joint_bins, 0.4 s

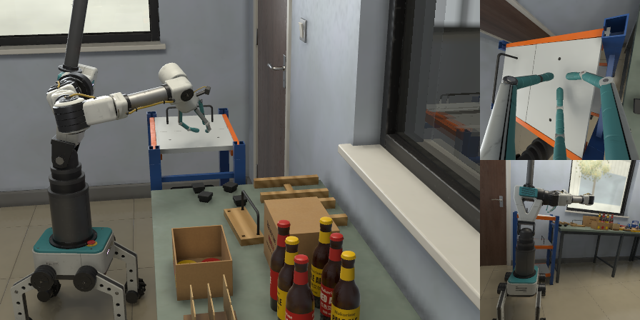R joints 124 74 -102 107 -59 63 -44, 578 -178 941, 26 59 -76, -20 -74 -64, 29, tips 0 -21 200, 18 10 199, -18 10 200. Torso joints 173. Base. Camera 810 -2407 1620, -4 94 -34, 100 4 -1

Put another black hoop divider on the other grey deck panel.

158 118 125 177 22 149 218 43 128 128 128 128 128 128 128 128 128 129 128 128 128
